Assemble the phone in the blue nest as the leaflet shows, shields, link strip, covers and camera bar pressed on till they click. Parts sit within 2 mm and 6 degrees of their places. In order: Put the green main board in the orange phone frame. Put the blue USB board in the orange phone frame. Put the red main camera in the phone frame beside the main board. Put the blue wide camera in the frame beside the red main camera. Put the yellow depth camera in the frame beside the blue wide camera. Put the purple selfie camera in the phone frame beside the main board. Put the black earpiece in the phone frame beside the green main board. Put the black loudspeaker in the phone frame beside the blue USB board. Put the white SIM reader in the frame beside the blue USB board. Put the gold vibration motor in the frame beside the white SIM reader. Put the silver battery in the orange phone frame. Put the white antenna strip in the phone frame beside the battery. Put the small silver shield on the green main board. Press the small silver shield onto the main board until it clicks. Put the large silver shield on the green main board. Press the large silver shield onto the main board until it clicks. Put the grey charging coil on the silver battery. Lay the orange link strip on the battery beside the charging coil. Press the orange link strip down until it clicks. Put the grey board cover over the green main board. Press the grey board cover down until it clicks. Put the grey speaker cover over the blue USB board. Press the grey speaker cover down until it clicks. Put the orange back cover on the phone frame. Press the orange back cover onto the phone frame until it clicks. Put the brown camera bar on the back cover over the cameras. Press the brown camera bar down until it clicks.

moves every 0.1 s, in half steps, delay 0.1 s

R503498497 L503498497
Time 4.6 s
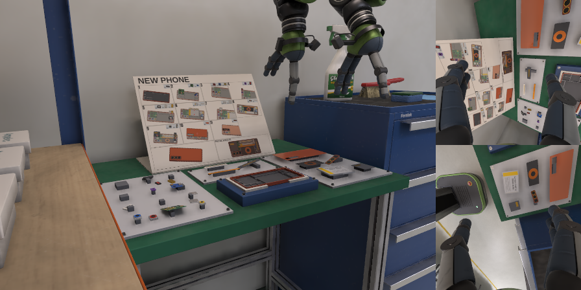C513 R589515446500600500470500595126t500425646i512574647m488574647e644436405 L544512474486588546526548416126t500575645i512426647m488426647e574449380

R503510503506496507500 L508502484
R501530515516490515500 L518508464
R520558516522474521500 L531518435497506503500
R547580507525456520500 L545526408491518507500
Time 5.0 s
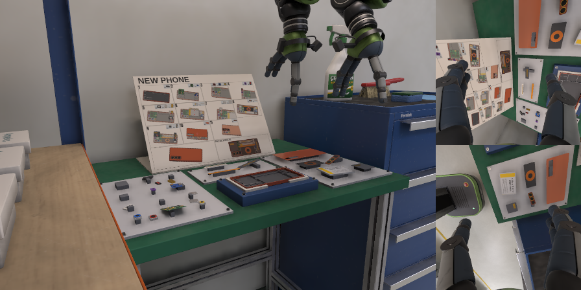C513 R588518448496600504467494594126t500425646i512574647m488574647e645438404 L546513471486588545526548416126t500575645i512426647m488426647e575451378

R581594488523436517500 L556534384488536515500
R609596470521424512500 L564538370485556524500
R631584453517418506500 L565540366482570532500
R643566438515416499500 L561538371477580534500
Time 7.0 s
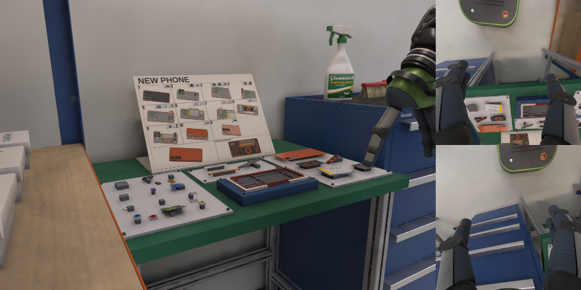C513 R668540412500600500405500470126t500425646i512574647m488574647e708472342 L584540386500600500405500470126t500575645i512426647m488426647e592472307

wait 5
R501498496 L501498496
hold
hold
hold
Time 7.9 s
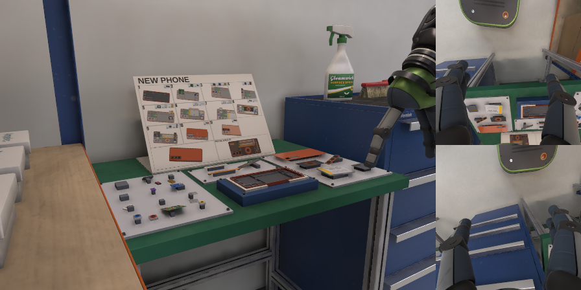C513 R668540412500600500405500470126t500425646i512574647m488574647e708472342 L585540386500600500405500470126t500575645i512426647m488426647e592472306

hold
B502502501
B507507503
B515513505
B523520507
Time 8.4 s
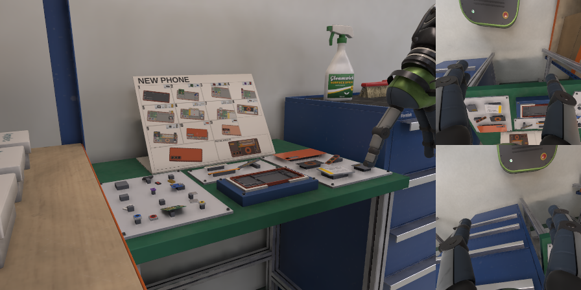C513 R667540412500600500405500470126t500425646i512574647m488574647e706472343 L584540386499600500405500470126t500575645i512426647m488426647e590472307

L492504504 B530527510
B536533512
B541537514
B545541515
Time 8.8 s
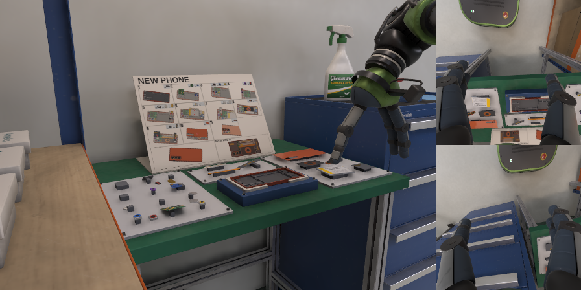C513 R651540421500600500405500467126t500425646i512574647m488574647e692472353 L568540392499600500406500467126t500575645i512426647m488426647e577472313

B548544516
B550546517
B551547518
B551547518
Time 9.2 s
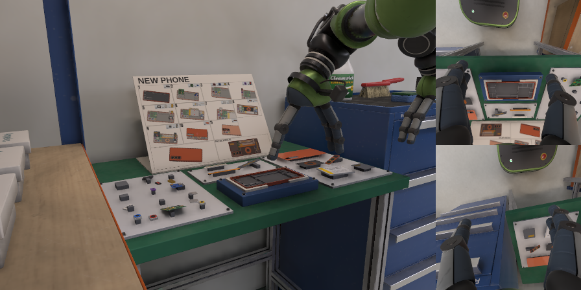C513 R622540434500600500407500463126t500425646i512574647m488574647e666472368 L540540402500600500407500463126t500575645i512426647m488426647e553472323

B550545517
B548543516
B544540515
B539536513
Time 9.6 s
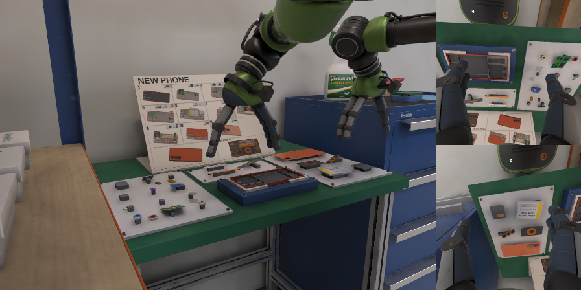C513 R590540447500600500409500458126t500425646i512574647m488574647e639472383 L510540410500600500409500458126t500575645i512426647m488426647e528472332

B533530511
B527524509
B520518507
B513511505
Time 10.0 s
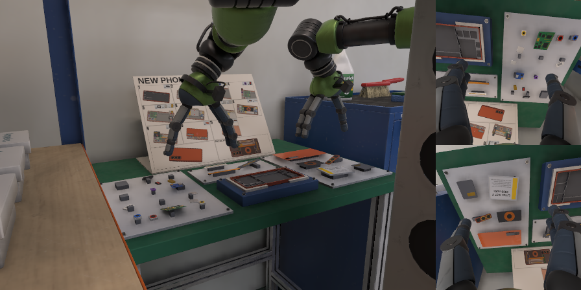C513 R568540454500600500411500455126t500425646i512574647m488574647e620472392 L490540415500600500411500455126t500575645i512426647m488426647e510472337

B505505502
hold
hold
hold
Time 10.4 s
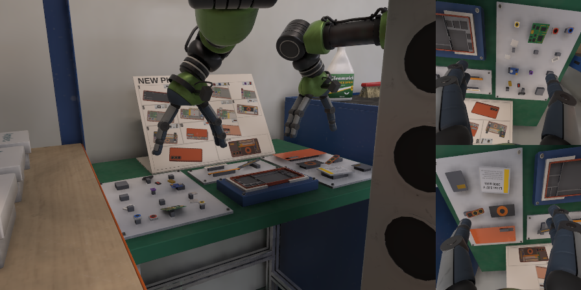C513 R564540456500600500411500454126t500425646i512574647m488574647e615472394 L486540416500600500411500454126t500575645i512426647m488426647e506472338

R497500501
hold
hold
hold
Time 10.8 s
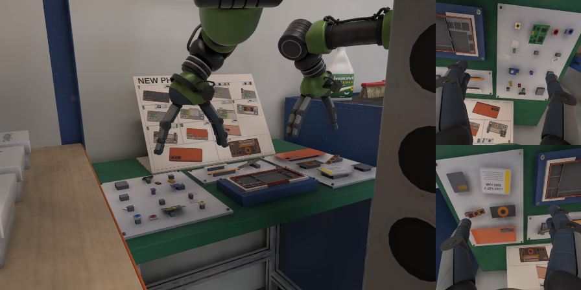C513 R564540456500600500411500454126t500425646i512574647m488574647e615472394 L486540416500600500411500454126t500575645i512426647m488426647e507472339

hold
hold
R520516499500496500500t500508500i500492500m500492500 L500508494t500492500i500509500m500509500
R535530503500486500500t500512500i500488500m500488500 L495522490t500488500i500512500m500512500
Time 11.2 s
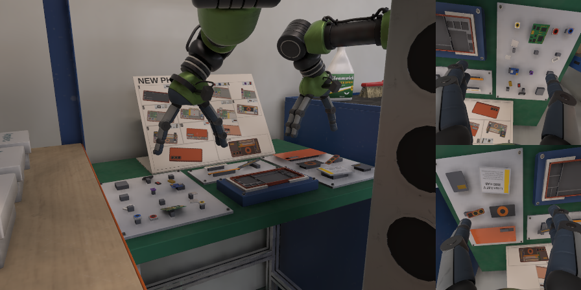C513 R564540456500600500411500454126t500425646i512574647m488574647e615472394 L486540416500600500411500454126t500575645i512426647m488426647e506472339

R554538505500464500500t500511500i500489500m500489500 L490536481496500499500t500489500i500511500m500511500
R562534506500442500500t500510499i500490499m500490499 L486546474493500495500t500489500i500511500m500511500
R566524506502422501500t500511500i500489500m500489500 L480548463485498490500t500489500i500511500m500511500
R564514505502408501500t500511500i500489500m500489500 L474548454476498485500t500489500i500511500m500511500
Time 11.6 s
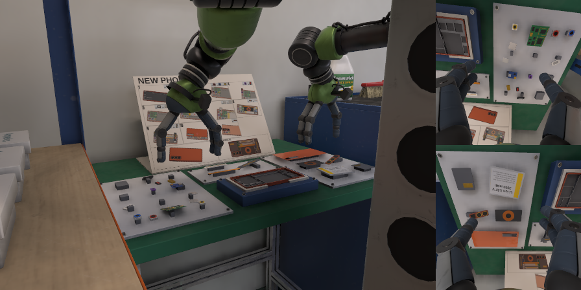C513 R571545457500600499419499441105t500438646i512560647m488560647e619471390 L485545414501600498411500454106t500562646i512439647m488439647e507472338

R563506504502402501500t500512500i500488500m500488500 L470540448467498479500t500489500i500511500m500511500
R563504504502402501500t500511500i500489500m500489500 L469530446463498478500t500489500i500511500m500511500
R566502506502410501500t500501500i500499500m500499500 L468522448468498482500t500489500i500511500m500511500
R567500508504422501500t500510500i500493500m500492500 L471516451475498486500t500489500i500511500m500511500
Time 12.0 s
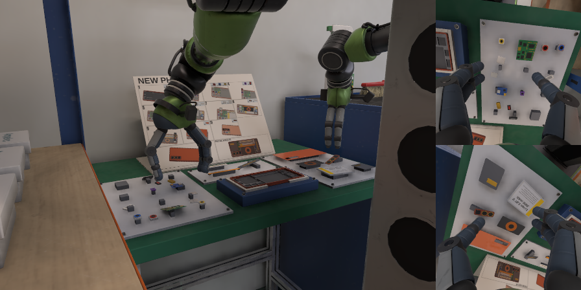C513 R581548458500600498460498408077t500452646i512547647m488547647e624467376 L480552406511598483412502453078t500548646i512453647m488453647e508473343

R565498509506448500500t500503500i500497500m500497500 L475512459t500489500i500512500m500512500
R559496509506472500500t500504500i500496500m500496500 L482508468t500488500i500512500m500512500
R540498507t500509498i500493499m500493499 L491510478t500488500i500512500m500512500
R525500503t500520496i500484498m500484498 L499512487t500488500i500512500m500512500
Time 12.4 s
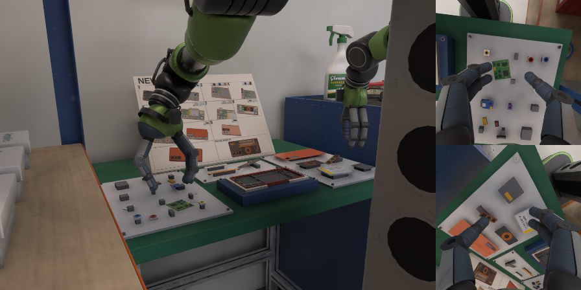C513 R591548459500600499494499400068t500457646i512542647m488542647e617464364 L476554398517595473412502452052t500535646i512466647m488466647e508473345

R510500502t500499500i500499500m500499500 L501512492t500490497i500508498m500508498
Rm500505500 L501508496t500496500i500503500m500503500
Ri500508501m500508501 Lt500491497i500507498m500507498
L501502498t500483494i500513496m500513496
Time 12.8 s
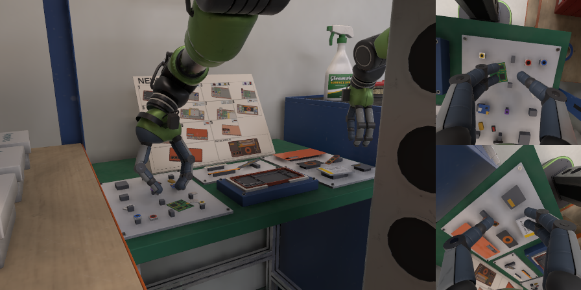C513 R594548460500600500496500400051t500466645i512535646m488534646e614464363 L476556397517594472412502452029t500523645i512477646m488477646e509473345

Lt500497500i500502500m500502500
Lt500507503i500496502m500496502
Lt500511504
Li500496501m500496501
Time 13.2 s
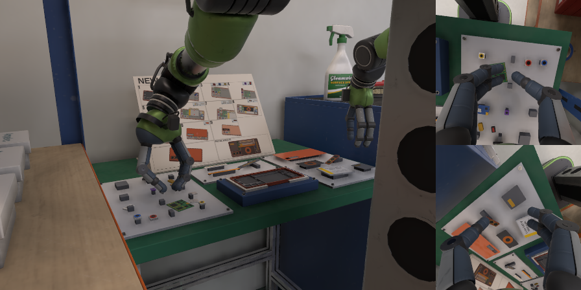C513 R594548460500600500495500400065t500458646i512540647m488540647e614464363 L476557396517595472412502452017t500517644i512482645m488482645e509473344

hold
hold
L512492507509498499500t500506500i500494500m500494500
L525486514520498499500
L532486518537496499500t500505500
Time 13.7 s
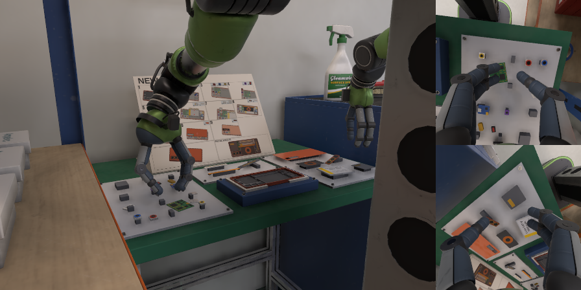C513 R594548460500600500495500400065t500458646i512540647m488540647e614464363 L476557397517595473412502452029t500524645i512477647m488477647e509473344

L534488517547496500500
L529492513548496499500
L527494512541496498500
L526498516530496499500
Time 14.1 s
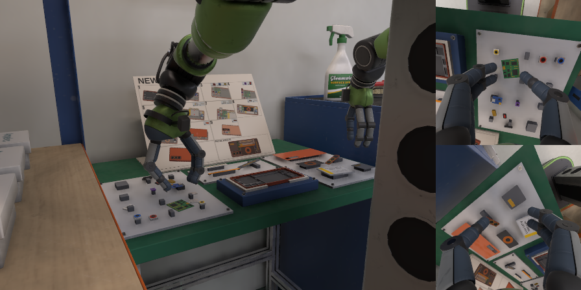C513 R594548460500600500495500400065t500458646i512540647m488540647e614464363 L481555400518598495413513452039t500529645i512473647m488473647e512471333

L525502518522498500500
L522508515
L514512509
L507512503
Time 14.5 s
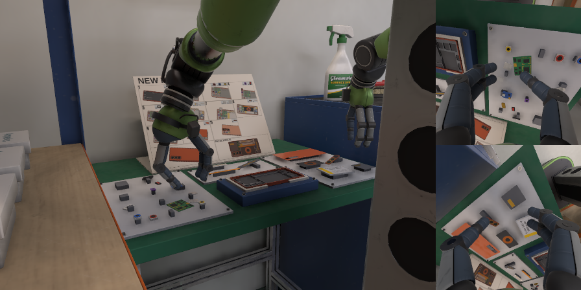C513 R594548460500600500495500400065t500458646i512540647m488540647e614464363 L485555403518598509414520453039t500529645i512473647m488473647e513470328

L504508501
hold
L500502500
hold
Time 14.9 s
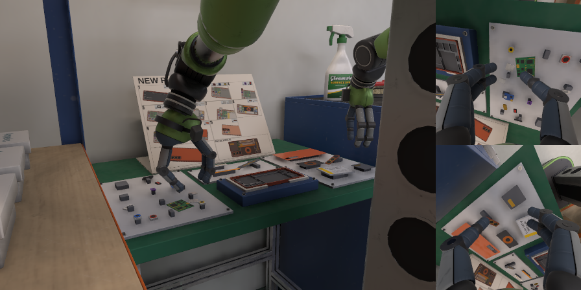C513 R594548460500600500495500400065t500458646i512540647m488540647e614464363 L486556404518598510414521453039t500529645i512473647m488473647e512470328

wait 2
L501520498
L499536497
L499540497
L498532499
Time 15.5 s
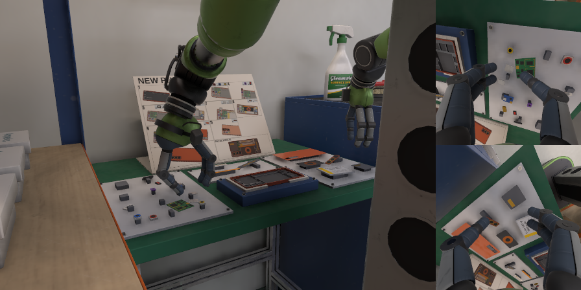C513 R594548460500600500495500400065t500458646i512540647m488540647e614464363 L486559404518598510414521453039t500529645i512473647m488473647e512470329

L500522500
L500514500
hold
L501506498
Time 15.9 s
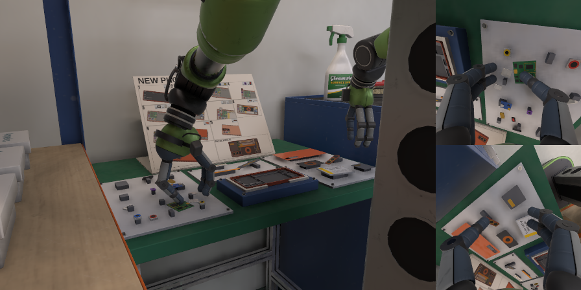C513 R594548460500600500495500400065t500458646i512540647m488540647e614464363 L486563404518598510414521453039t500528645i512473647m488473647e512471330

Lt500502501
L500506494
L500506489
L497506484t500503501
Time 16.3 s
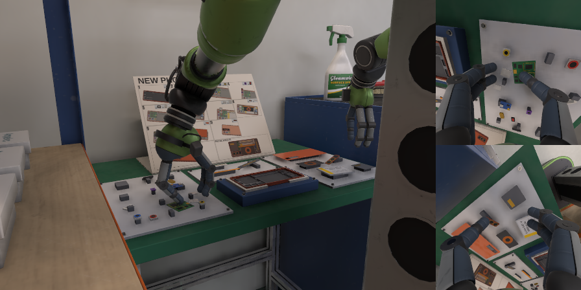C513 R594548460500600500495500400065t500458646i512540647m488540647e614464363 L486564403518598510414520453037t500527645i512473647m488473647e512471330

L496504482t500504501
L497504480t500505501
L497504484t500506501
hold
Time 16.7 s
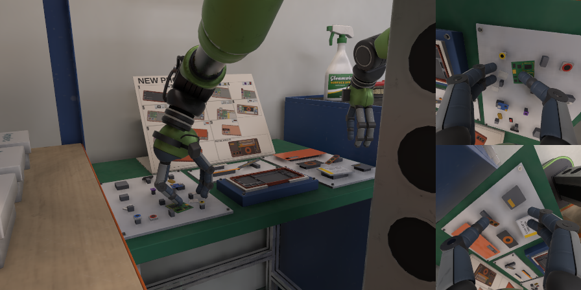C513 R595548460500600500495500400065t500458646i512540647m488540647e614464363 L485564401518598510414521453037t500526645i512473647m488473647e513470329

L500500494t500507502
L500494496
L501482496t500507502
L501470498
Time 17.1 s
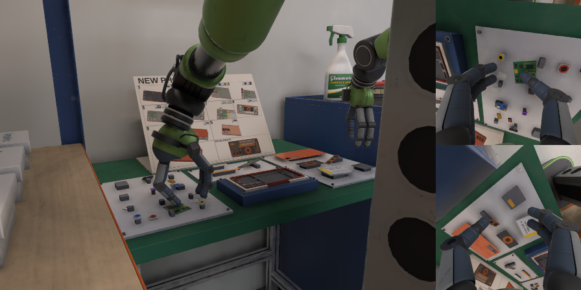C513 R595548460500600500495500400065t500458646i512540647m488540647e614464363 L485563400518598510414521453039t500529646i512473647m488473647e513470328

L500464500t500500499
L500466500t500496499
L500474500
hold
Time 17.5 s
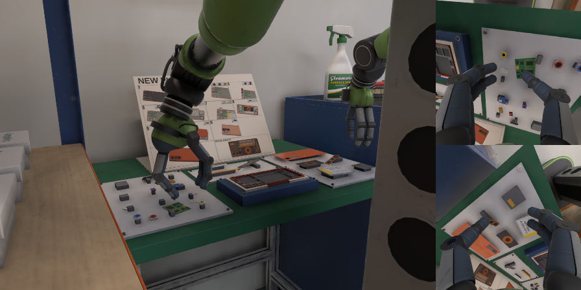C513 R594548460500600500495500400065t500458646i512540647m488540647e614464363 L485558400518598510414521453042t500531646i512473647m488473647e514469326

L501492498
hold
hold
L500500500
hold
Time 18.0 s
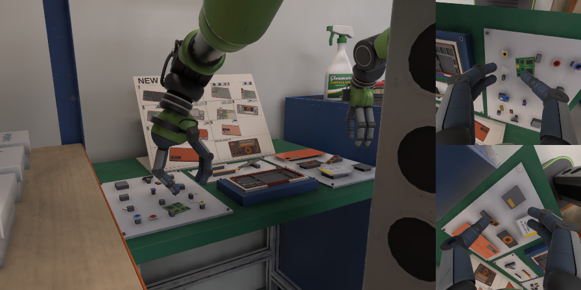C513 R594548460500600500495500400065t500458646i512540647m488540647e614464363 L485556400518598510414521453040t500530646i512473647m488473647e514469325

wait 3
L500500500
hold
hold
L493496497496494505500t500494500i500505500m500505500
L488494493495486509500
L484492492490478515500t500497500i500501500m500501500
L484494492487472518500t500493498i500506499m500506499
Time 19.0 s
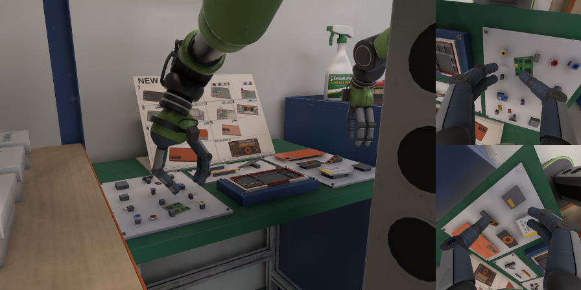C513 R594548460500600500495500400065t500458646i512540647m488540647e614464363 L484556400516598509415518451033t500526646i512476647m488476647e514469326

L486496493486474520500t500498500i500501500m500501500
L488498493489478517500t500494498i500505499m500505499
L486502491491482512500t500502500i500499500m500499500
L485504490495486509500
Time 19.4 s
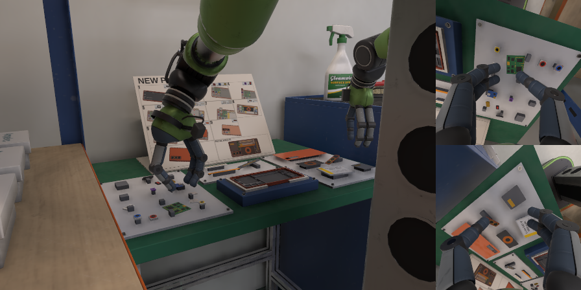C513 R594548460500600500495500400065t500458646i512540647m488540647e614464363 L481555398505600504422506438026t500521645i512479646m488479646e512470328

L488508493t500503501i500499501m500499501
L493512495
L498512499
L500510500
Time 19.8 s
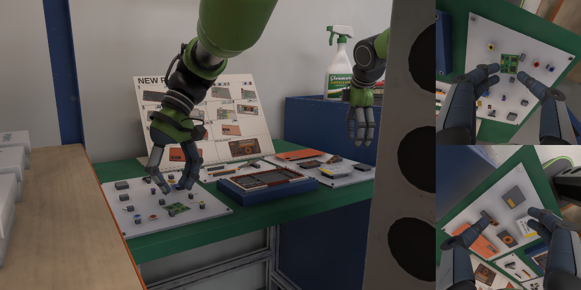C513 R594548460500600500495500400065t500458646i512540647m488540647e614464363 L479556397501600502426502433028t500523645i512478647m488478647e511470330

hold
hold
hold
hold
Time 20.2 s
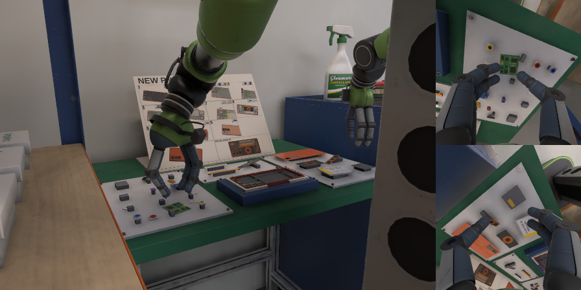C513 R594548460500600500495500400065t500458646i512540647m488540647e614464363 L479558397501600502426502433028t500523645i512478647m488478647e511471330

L501518498498500499500
L501534496
L501540498
L501534498
L500524500
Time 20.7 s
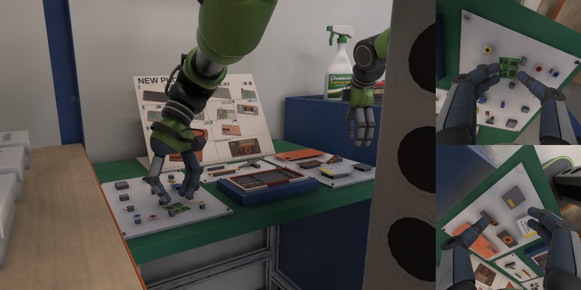C513 R594548460500600500495500400065t500458646i512540647m488540647e614464363 L479562397501600501426501433028t500523645i512478647m488478647e511471332

L500518500
hold
L500506500
hold
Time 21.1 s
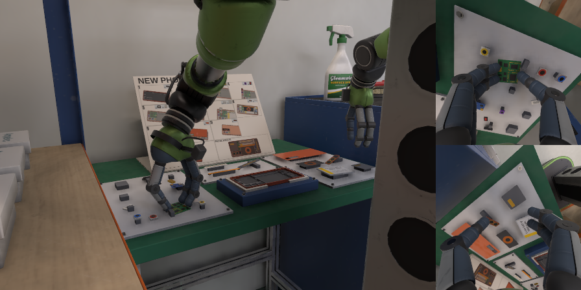C513 R594548460500600500495500400065t500458646i512540647m488540647e614464363 L479565397501600501426501433028t500523645i512478647m488478647e511471333

hold
Lm500500499
Li500500499
L501506498500500500500
Lm500499500
hold
L500504500t500496501i500504501m500504501
L500502500
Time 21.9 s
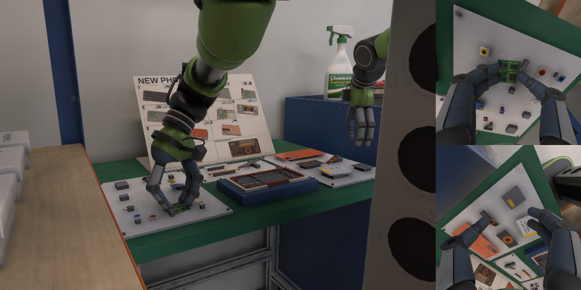C513 R594548460500600500495500400065t500458646i512540647m488540647e614464363 L479565397500600500426501433028t500523645i512478646m488478646e510471334

Li500501500
Lt500495500i500499500m500500499
L501504498t500497499i500504499m500503499
Lt500495498i500506498m500505498
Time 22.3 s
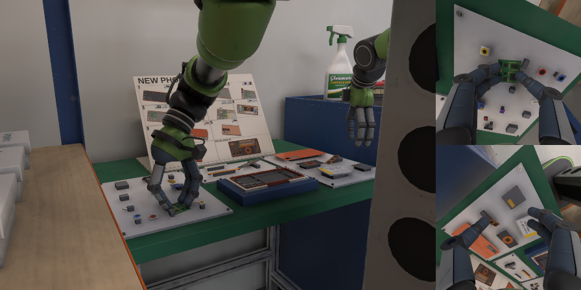C513 R595548460500600500495500400065t500458646i512540647m488540647e614464363 L479565397501600500426501433023t500520646i512479647m488480647e510471334

L501502498
L501498498
L501490498
L501482498
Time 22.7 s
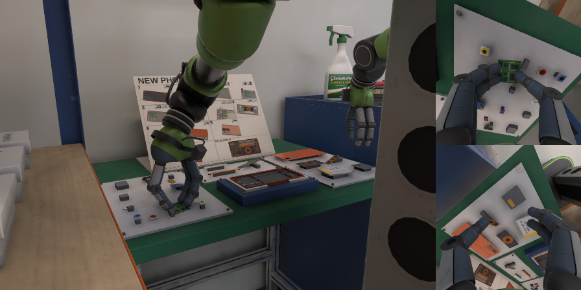C513 R594548460500600500495500400065t500458646i512540647m488540647e614464363 L479565397501600501426501433022t500519645i512480647m488480647e510471334

L501474498
L501468498
L501468498
L500472500
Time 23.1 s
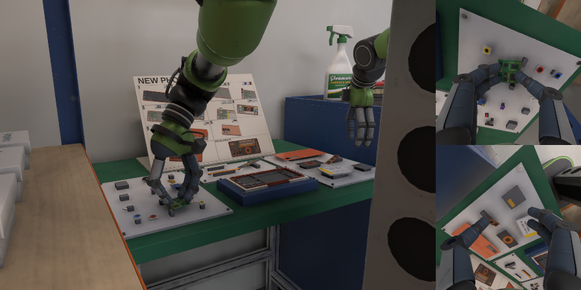C513 R594548460500600500495500400065t500458646i512540647m488540647e614464363 L479562397501600501426501433022t500519645i512480647m488480647e511471332

L500482500
L500490500
hold
hold
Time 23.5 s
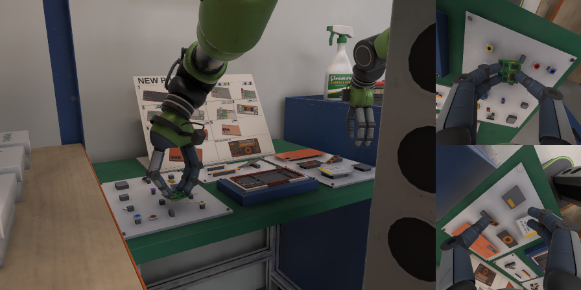C513 R594548460500600500495500400065t500458646i512540647m488540647e614464363 L479558397501600501426501433022t500520645i512480647m488481647e511471331

hold
L517486511
L538472525500502500500
L570466547498510499500
L595470566498520499500
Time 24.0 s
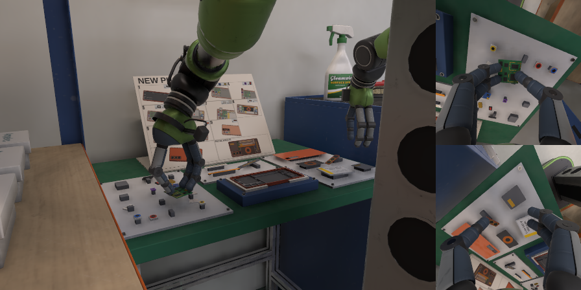C513 R594548460500600500495500400065t500458646i512540647m488540647e614464363 L480557398501600501426501433022t500520645i512480647m488481647e510471331

L618482583498532499500
L631492590496538499500
L628500586496534499500
L616504578497526497500
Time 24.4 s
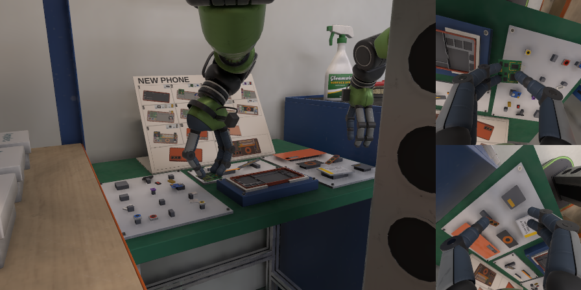C513 R594548460500600500495500400065t500458646i512540647m488540647e614464363 L498552410500600499417500445022t500520645i512480647m488481647e504472338

L593510560499516497500
L569514545
L541516526
L519516511
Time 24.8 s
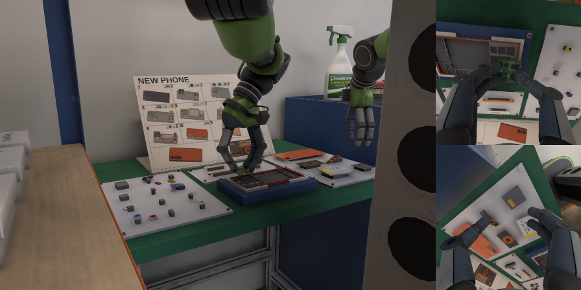C513 R595548460500600500495500400065t500458646i512540647m488540647e614464363 L515554421500600498411499455022t500520645i512480647m488481647e506473352

L506512502
L502508501
L500504500
hold
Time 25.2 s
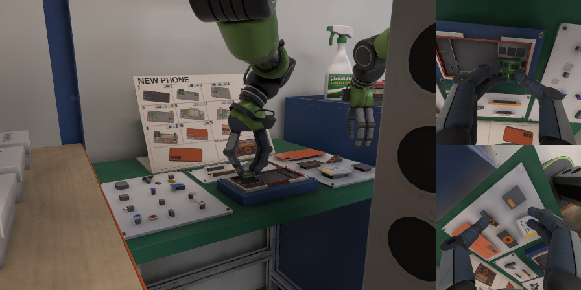C513 R594548460500600500495500400065t500458646i512540647m488540647e614464363 L517556423501600498411500455022t500520645i512480647m488481647e506473355

hold
L501500498
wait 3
L501504498
L501508498503498499500
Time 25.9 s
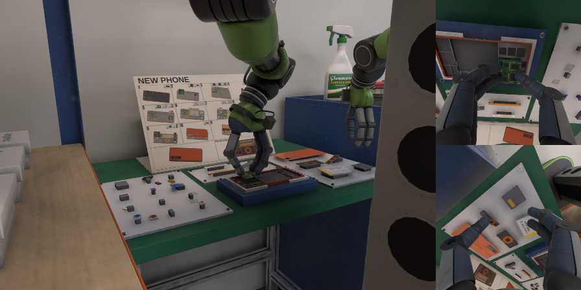C513 R594548460500600500495500400065t500458646i512540647m488540647e614464363 L517557423501600498411500455022t500520645i512480647m488481647e506473355

L501512498
L499512497
L499508497500500500500
L500506500
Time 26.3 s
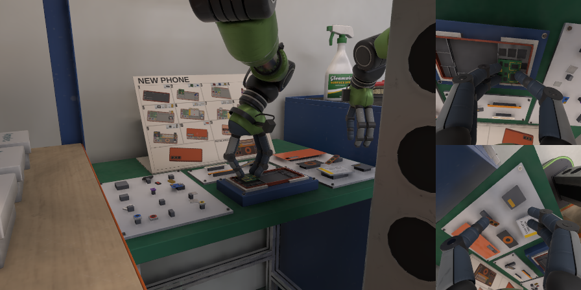C513 R594548460500600500495500400065t500458646i512540647m488540647e614464363 L517558423501600499411501455022t500520645i512480647m488481647e506473355

L500502500
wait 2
Li500505499
Lt500497499i500503499m500503499
Lt500501500i500500499m500499500
Lt500503500i500498500m500497500
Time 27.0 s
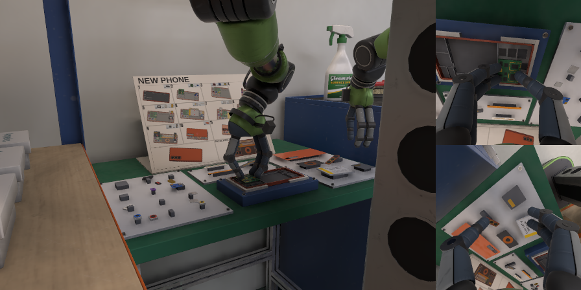C513 R594548460500600500495500400065t500458646i512540647m488540647e614464363 L517559423501600499411500455022t500520645i512480647m488481647e507473355

Lt500504500
hold
Lm500498500
L501496498
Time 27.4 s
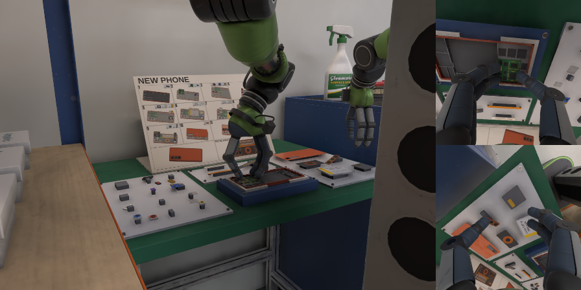C513 R594548460500600500495500400065t500458646i512540647m488540647e614464363 L517559423501600499411500455027t500523645i512479646m488479646e507473355

L501492498m500498500
L501484498m500499500
L501476498
L500472500m500501500
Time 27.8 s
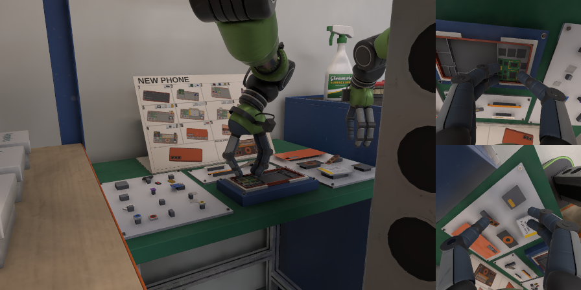C513 R594548460500600500495500400065t500458646i512540647m488540647e614464363 L517557423501600499411500455029t500524645i512478647m488477646e506473355

L501474498
L499480497
L499488497
hold
